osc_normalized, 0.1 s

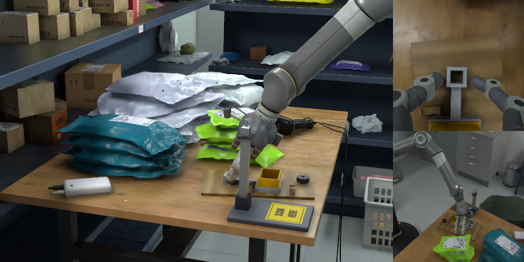R 690 338 44, 43 7 -90, 24 -97 5, 43, tips 0 -37 175, 30 123 158, 0 30 176, -30 122 159. Camera 57 1751 639, 45 -84 -30, -88 -47 1

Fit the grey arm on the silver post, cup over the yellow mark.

[0.001, -0.001, -0.015, 0.000, 0.000, 0.000, 0.65, 0.000, 0.000, 0.000, 0.000, 0.000, 0.000, 0.000, 0.006, 0.001, 0.000, 0.000, 0.000]
